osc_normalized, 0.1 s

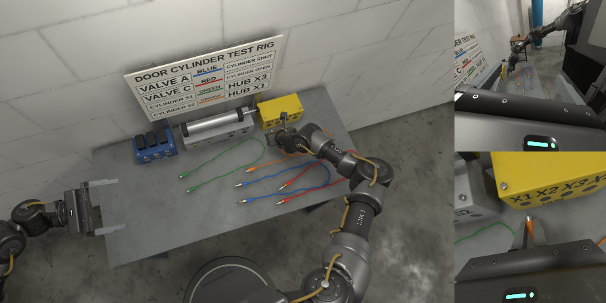R 602 -497 909, 52 -9 -85, -16 -99 0, 13. L 488 94 1282, -27 -96 -10, -91 28 -30, 110. Base. Camera 231 -115 2052, 32 -14 -94, -44 -90 -1

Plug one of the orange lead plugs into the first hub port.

[0.010, -0.001, -0.003, 0.000, 0.000, 0.000, 1.00, 0.000, 0.000, 0.000, 0.000, 0.000, 0.000, -1.00, 0.000, 0.000, 0.000]
